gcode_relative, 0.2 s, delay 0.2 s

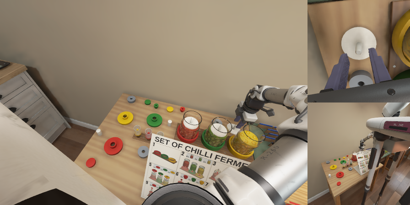R 839 -139 62, 2 0 -100, -94 -35 -1, 34. Base. Camera 238 41 672, 59 35 -72, 51 -86 0

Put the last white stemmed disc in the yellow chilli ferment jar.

G91 G1 X-0.2 Y-0.1 Z-7.1 A0.0 B0.0 C0.0 S0.0
